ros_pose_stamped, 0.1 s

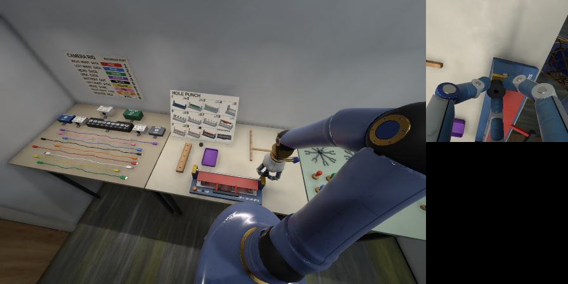R 376 -29 138, 1 0 -100, -96 28 -1, 20, tips 0 -18 146, 15 8 146, -16 9 146. Base. Camera 14 165 790, 61 11 -79, 18 -98 0
pose: {position: {x: 0.3762, y: -0.0288, z: 0.1379}, orientation: {x: -0.599, y: 0.801, z: -0.001, w: 0.004}}
gripper: {position: 0.0201}
thumb: {thumb_x: 0.0000, thumb_y: -0.0180, thumb_z: 0.1464}
index: {index_x: 0.0151, index_y: 0.0084, index_z: 0.1462}
middle: {middle_x: -0.0164, middle_y: 0.0094, middle_z: 0.1460}
base: {forward: 0.0000, left: 0.0000, turn_left: 0.000}

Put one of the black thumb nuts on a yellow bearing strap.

pose: {position: {x: 0.3776, y: -0.0233, z: 0.1374}, orientation: {x: -0.616, y: 0.788, z: -0.001, w: 0.004}}
gripper: {position: 0.0054}
thumb: {thumb_x: 0.0000, thumb_y: -0.0072, thumb_z: 0.1413}
index: {index_x: 0.0010, index_y: 0.0002, index_z: 0.1385}
middle: {middle_x: -0.0026, middle_y: 0.0015, middle_z: 0.1386}
base: {forward: 0.0001, left: -0.0002, turn_left: 0.000}
